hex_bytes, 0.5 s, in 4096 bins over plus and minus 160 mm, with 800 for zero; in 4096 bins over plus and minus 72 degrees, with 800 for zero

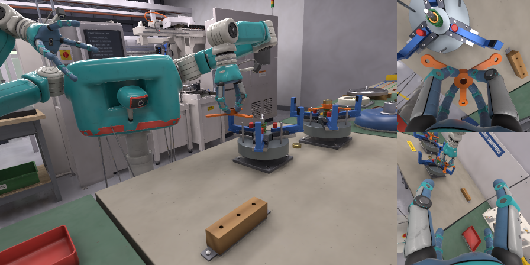R -322 -70 622, 86 46 -23, -33 15 -93, 126, tips 0 -73 123, 72 0 123, 0 72 123, -72 0 123. L 90 123 669, 7 100 -7, 74 -10 -66, 27, tips 0 19 123, 20 0 123, 0 -21 123, -20 0 123. Base. Camera 330, -2 27 96, 100 9 0

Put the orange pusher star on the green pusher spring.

8007FC7FE800800800000800800800800800800800800800800800800D0A99B82681A812753E7A80080080080B80080C80D8017FF800800800800800800
